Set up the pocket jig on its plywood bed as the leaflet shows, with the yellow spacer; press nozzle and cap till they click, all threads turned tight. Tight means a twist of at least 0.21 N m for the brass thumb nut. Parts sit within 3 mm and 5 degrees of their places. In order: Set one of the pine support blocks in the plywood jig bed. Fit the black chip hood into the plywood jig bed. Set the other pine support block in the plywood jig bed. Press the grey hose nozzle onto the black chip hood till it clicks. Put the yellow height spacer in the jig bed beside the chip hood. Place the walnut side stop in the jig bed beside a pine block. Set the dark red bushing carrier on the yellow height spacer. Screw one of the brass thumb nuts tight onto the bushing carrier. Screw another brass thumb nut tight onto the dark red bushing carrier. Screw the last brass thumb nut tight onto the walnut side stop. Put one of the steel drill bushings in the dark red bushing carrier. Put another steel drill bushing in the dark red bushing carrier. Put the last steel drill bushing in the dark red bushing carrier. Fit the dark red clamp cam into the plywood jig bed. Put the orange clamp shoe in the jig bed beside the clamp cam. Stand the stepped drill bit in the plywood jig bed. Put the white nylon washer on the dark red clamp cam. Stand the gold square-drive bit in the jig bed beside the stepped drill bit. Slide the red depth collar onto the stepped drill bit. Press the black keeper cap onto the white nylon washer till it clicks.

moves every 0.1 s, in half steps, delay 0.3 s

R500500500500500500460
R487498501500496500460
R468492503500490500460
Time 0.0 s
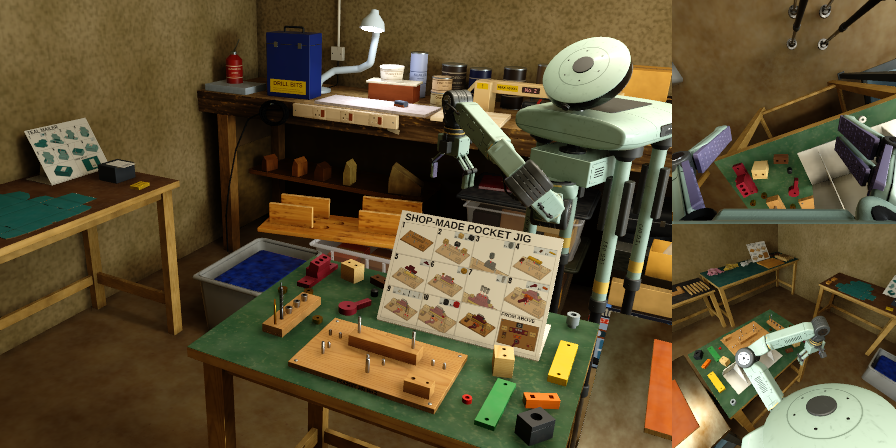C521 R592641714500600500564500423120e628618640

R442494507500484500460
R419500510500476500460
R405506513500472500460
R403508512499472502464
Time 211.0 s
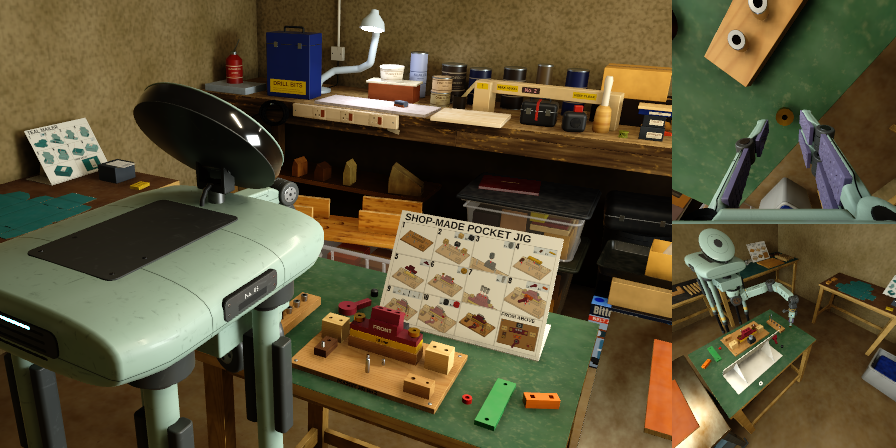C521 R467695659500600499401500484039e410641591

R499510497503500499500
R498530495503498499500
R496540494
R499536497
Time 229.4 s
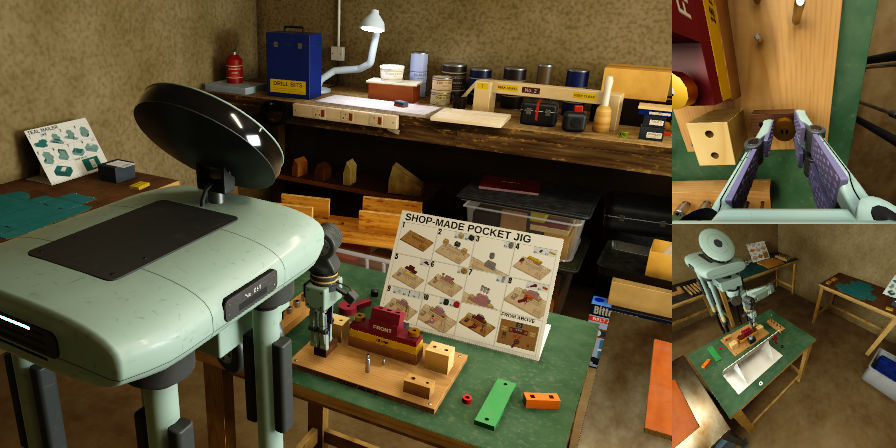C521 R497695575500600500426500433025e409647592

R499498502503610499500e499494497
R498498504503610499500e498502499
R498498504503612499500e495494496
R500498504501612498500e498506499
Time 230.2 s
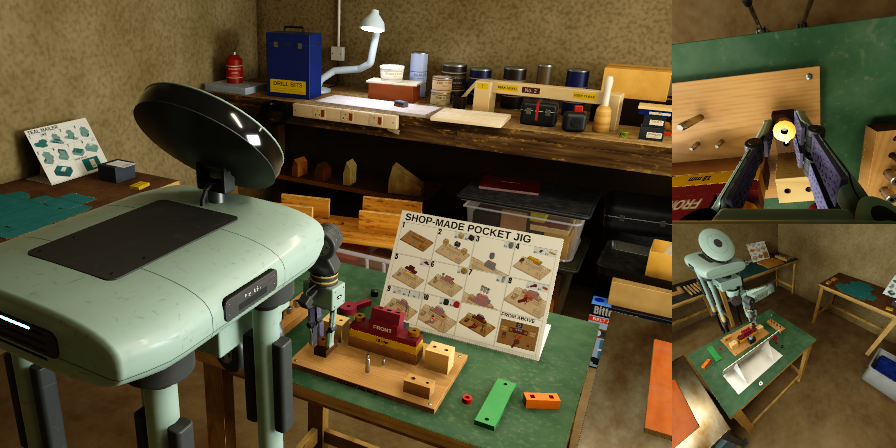C521 R497695575500600500440500580025e409647592

hold
hold
R501496503501496498510
R501496503501488498508
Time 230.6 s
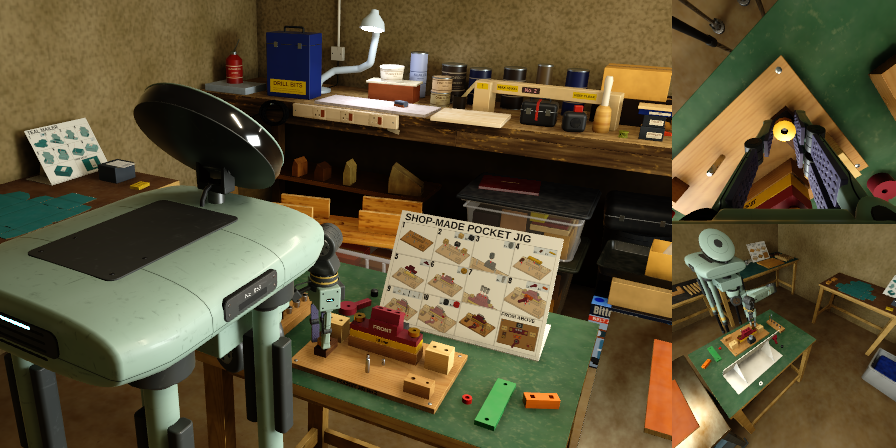C521 R497695575500600500466500594025e409648592

R501496503501452498500
R502496501501414498500
R500500500500396500500
R500502500498396499500
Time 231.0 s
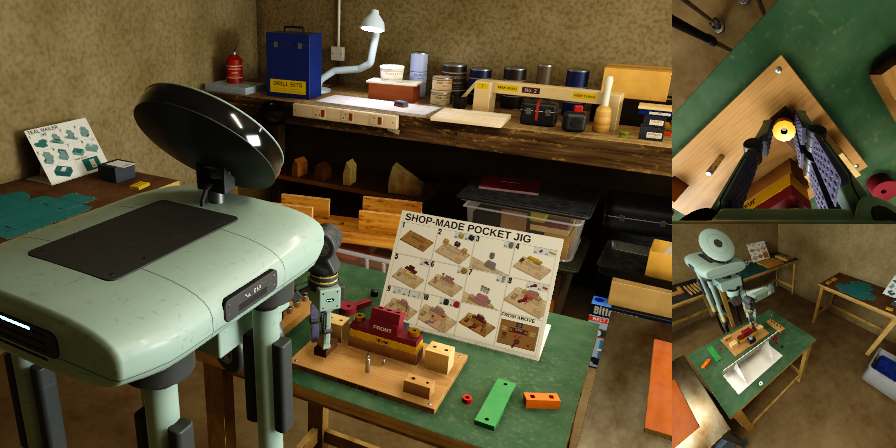C521 R497694575500600500452500588033e409647591

R500500500498394499500e493446477
R500500500498392499500
R500500500500394500500
R500500500500394500500e496478489
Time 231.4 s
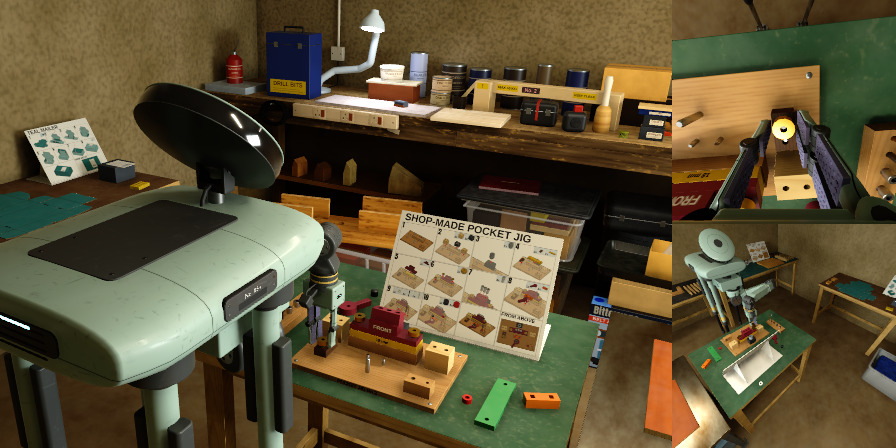C521 R497694575500600500404500529033e407636587

R500500500500394500500e497494497
R500500500498394499500e497506501
R500500500498394499500e499496497
R500500500500394500500e498498499
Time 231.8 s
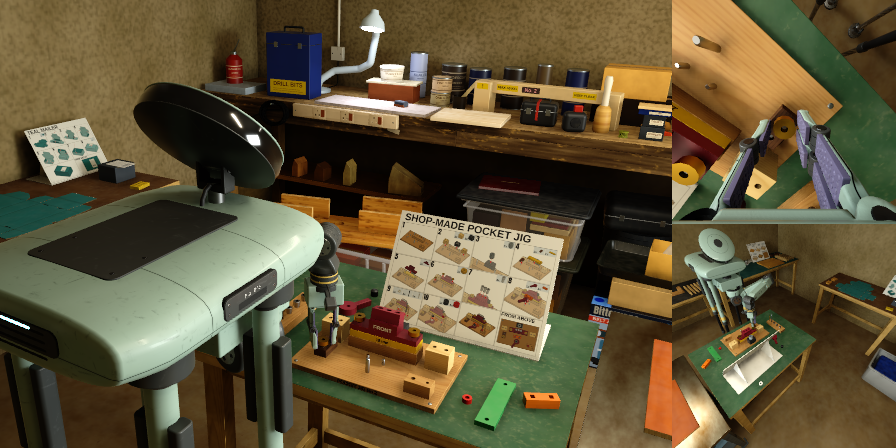C521 R497694575500600500412500452033e407629584

R500500500500394500500e501506503
R500500500500394500500e500502500
R500500500500394500500e500498500
R500500500500394500500e499494497
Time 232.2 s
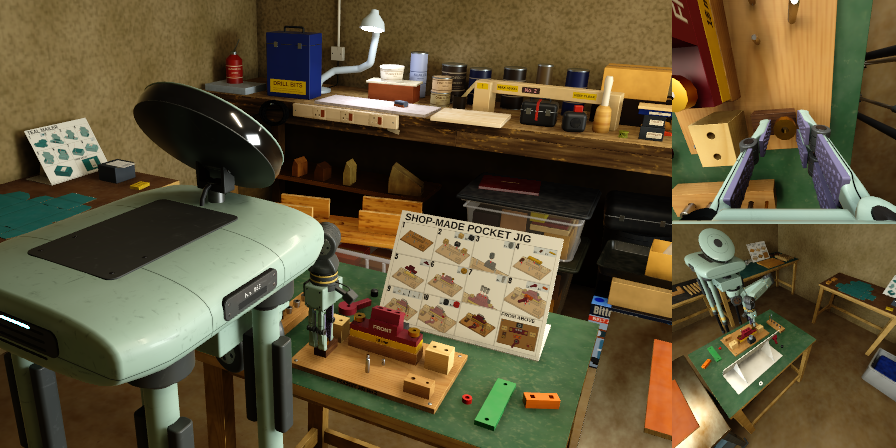C521 R497694575500600500463500407033e407630584

R500500500500394500500e501504503
R500500500498394499500e500504500
R500500500498394499500e499506502
R500500500500394500500e501496498
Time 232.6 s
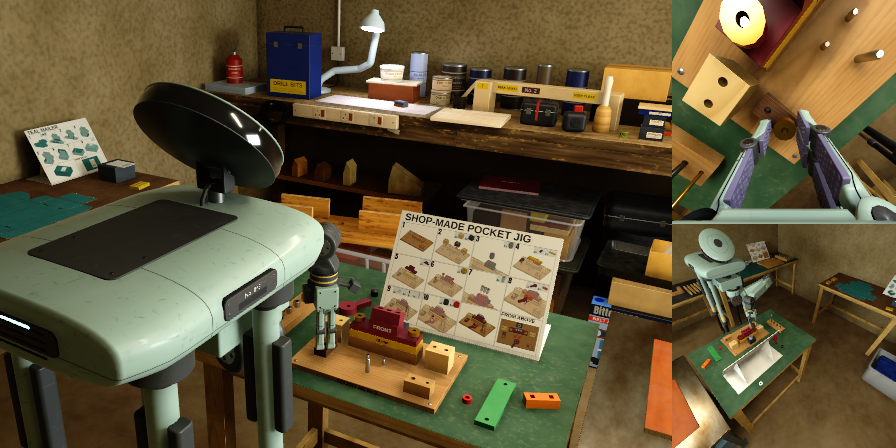C521 R497694575500600500549500413033e407629584

R500500500500394500500e500498500
R500500500500394500500e501504503
R500500500498392499500e500500500
R500500500498394499500e498502499
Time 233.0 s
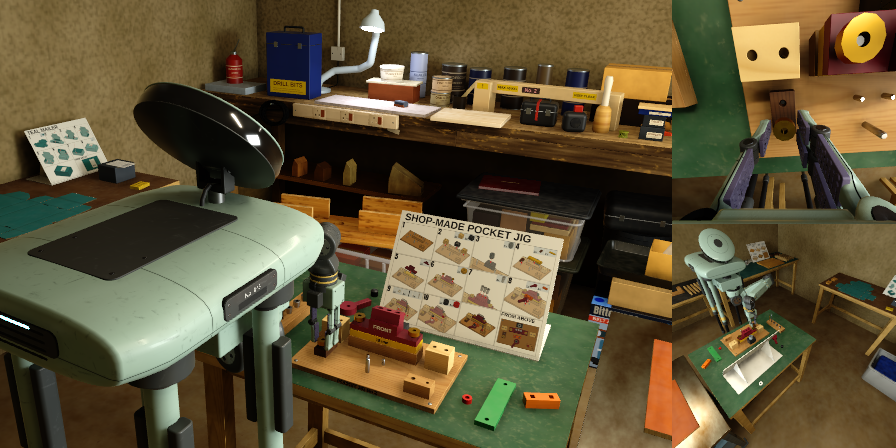C521 R497695575501600500593500464033e407629584

R500498500500396500500e502492496
R500500500500402500486
R500500500500440500500
R500500500500488500500
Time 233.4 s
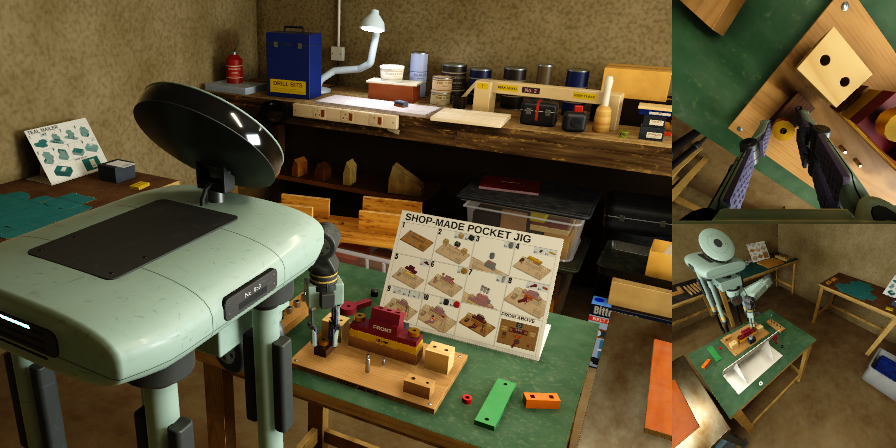C521 R497694575501600500587499550033e407629584

R502500501500544500500e500530515
R502500501500590500500
R501500503500608500500
R501500503501614498490
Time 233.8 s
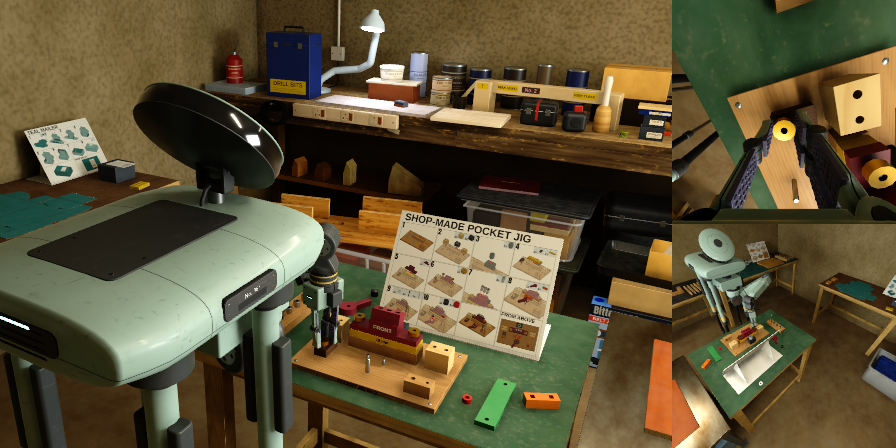C521 R497694575500600500580500560026e407628584

R501498503501612498500e507560523
R502498501501612498500
R502498501501614498500
R502498501501616498500
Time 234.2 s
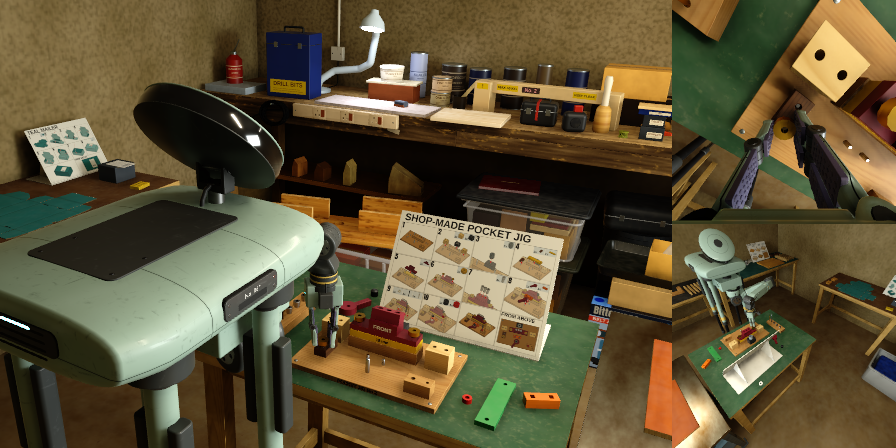C521 R497695575500600500600500494025e408640589

R502498501501614498500e507518505
R502498501501612498500e500504500
R502498501501610498500e499496497
R502498501501612498500e500504500
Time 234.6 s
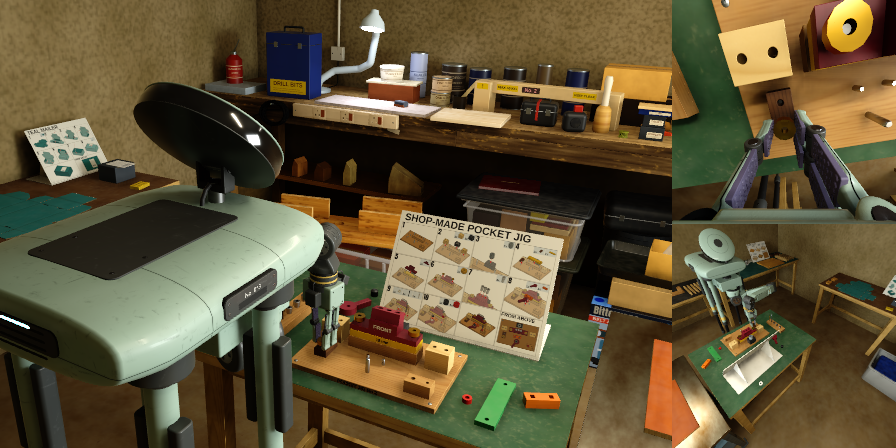C521 R497695575500600500562500422025e409648592

R502498501501610498500e499496497
R500498500503610499500e498502499
R500498500503612499500e501496498
R500498500501612498500e501500498
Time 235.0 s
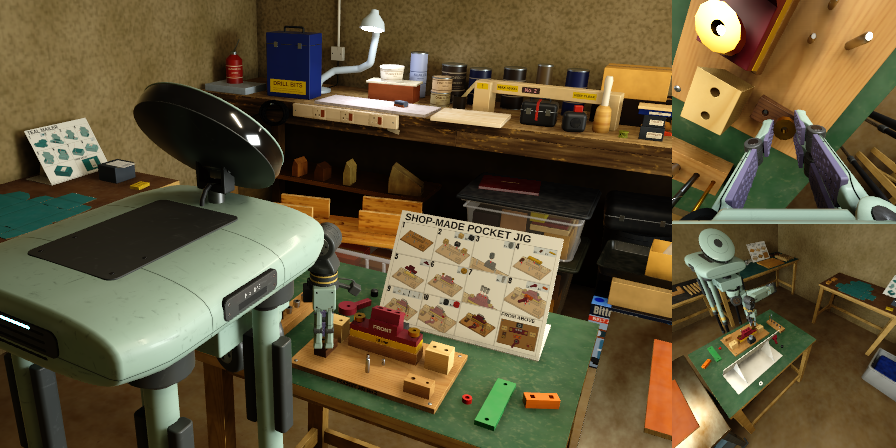C521 R497695575500600500475500403025e409648592

R500498500501610498500e497494497
R500498500503612499500e500502500
R500498500503610499500e498500499
R500498500501610498500e501502498
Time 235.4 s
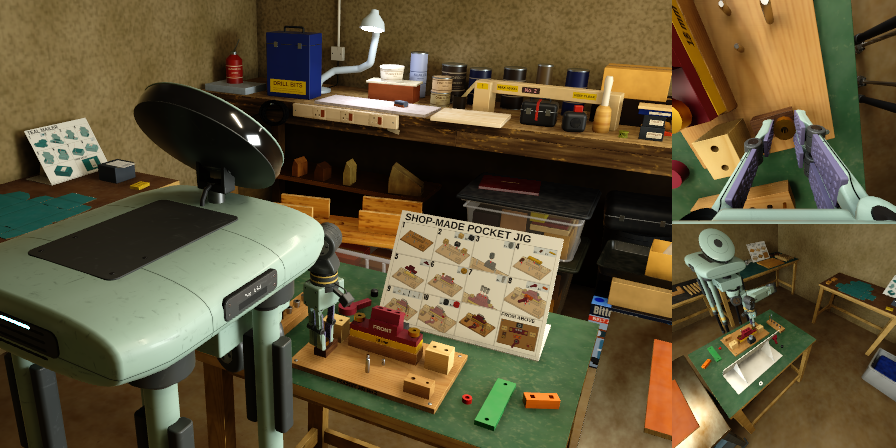C521 R497695575500600500411500454025e409648592

R499498502501610498500e495498496
R499498502501610498500e499500497
R499498502501612498500e499500497
R499498502501602498500
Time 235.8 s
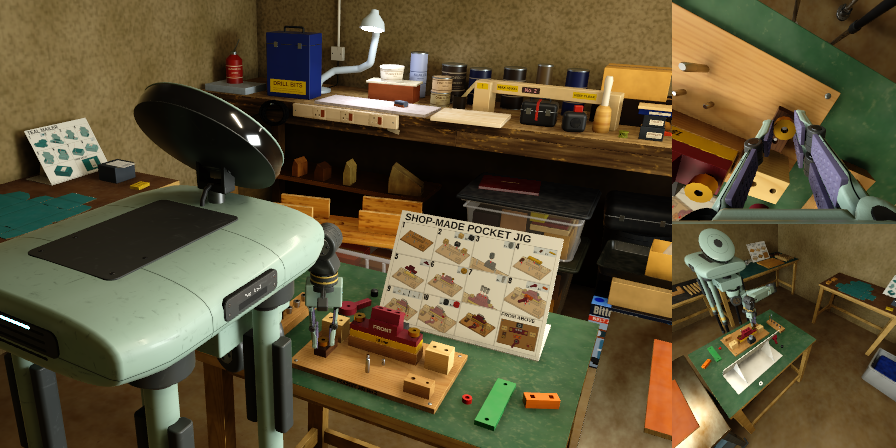C521 R497695575500600500403500524025e409648592

R499498502501566498500e499516502
hold
hold
R499498502500500500500
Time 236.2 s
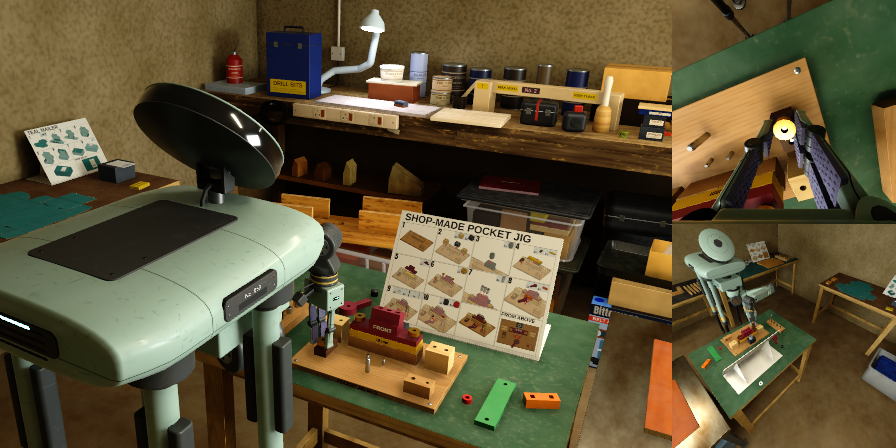C521 R497695575500600500449500586025e410650592

hold
R499498502500498500510
R499498502500496500508
R499498502500488500500
R500500500500454500500
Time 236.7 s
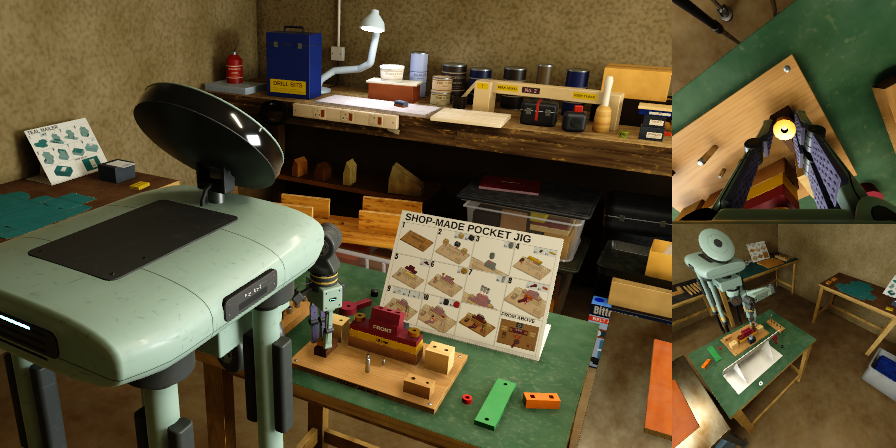C521 R497695575500600500451500587025e409650592

R500500500500416500500
R500500500500398500500
R500500500500396500500
R500500500498394499500
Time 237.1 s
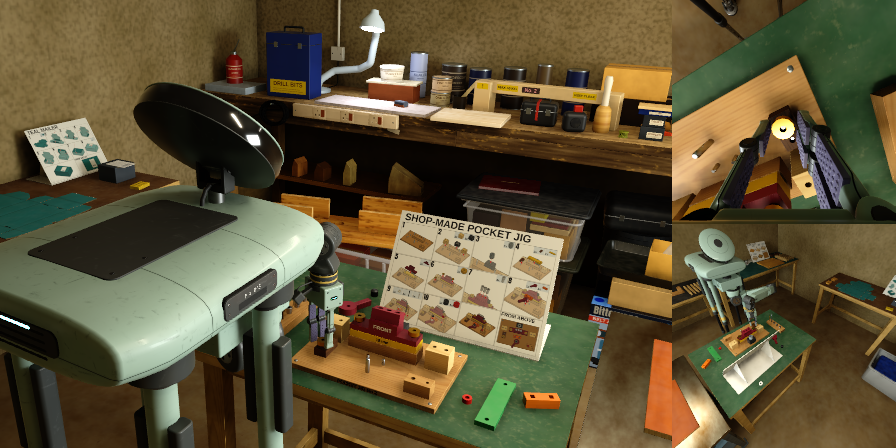C521 R497694575500600500431500572033e408645591

R500500500498394499500
R500500500500394500500e493442475
R500498500500396500500e497464483
R500498500501394498500e498484490
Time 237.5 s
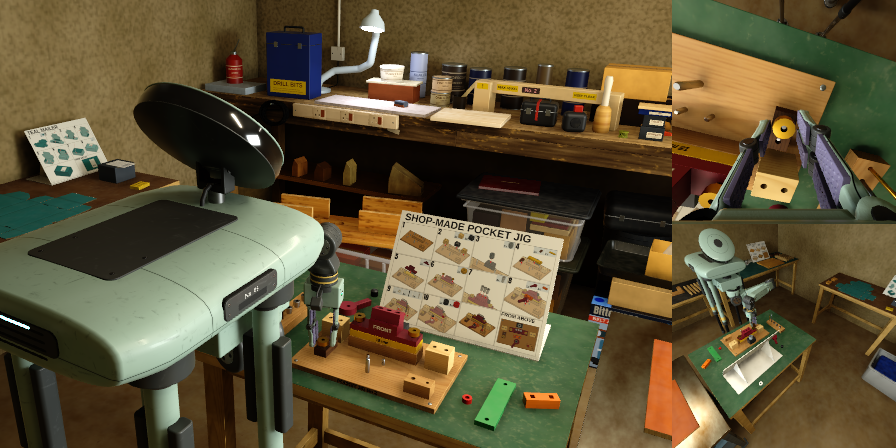C521 R497695575500600500400500502033e407635587

R500500500499394497500e498498495
R500500500498394499500e499496497
R500500500498392499500e501508503
R500500500500396500500e503496499
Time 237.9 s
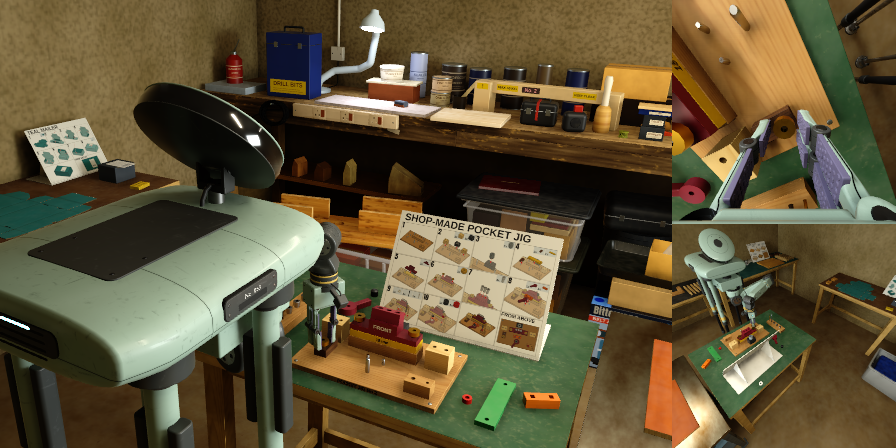C521 R497694575501600500434501424033e407629584

R500500500500394500500e502500501
R500500500500396500500e502500501
R500500500498394499500e500504500
R500500500498392499500e500494496
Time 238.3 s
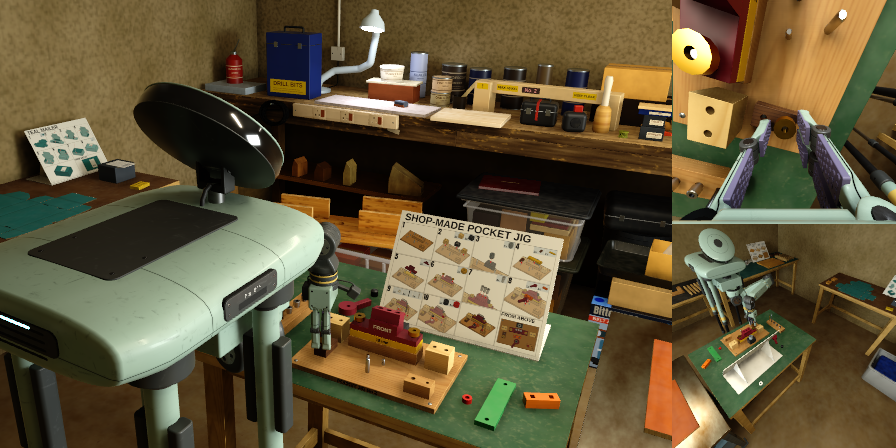C521 R497694575500600500509500400033e407629584

R500500500500394500500e500498500
R500500500500394500500e503506503
R500500500500394500500e502502501
R500500500498396499500e501508503
